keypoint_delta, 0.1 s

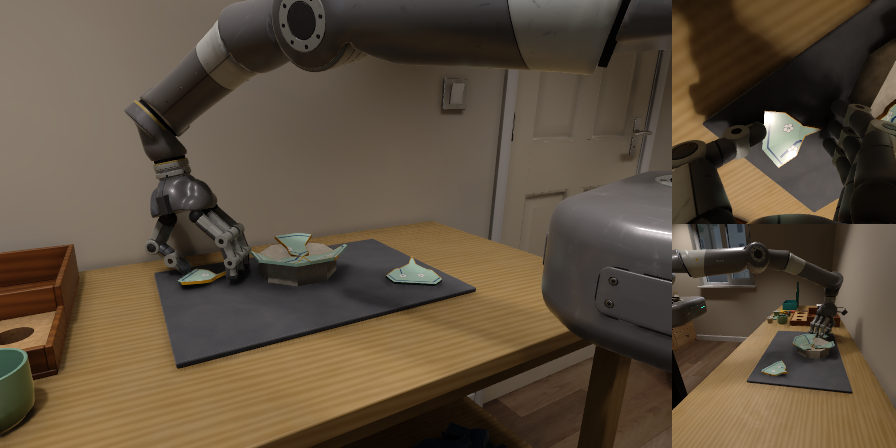R -252 275 719, 20 98 -2, 97 -20 -14, 83, tips 0 -34 158, 30 71 178, 0 72 178, -30 71 178. Base. Camera 299, 0 25 97, 100 0 0

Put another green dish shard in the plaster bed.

R500499499504499499495501501t500500499i500500500m500499500r500500500 B500500500
